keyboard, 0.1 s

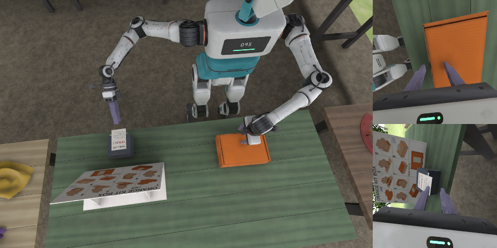R -363 962 381, 11 62 -77, -8 78 62, 35. L 306 958 298, -2 99 14, 10 14 -99, 62. Base. Camera 1053, 1 94 35, 100 -1 0

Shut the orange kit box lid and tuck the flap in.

R> d2 f4 s15 L> d4 r10 s1 k1 x14
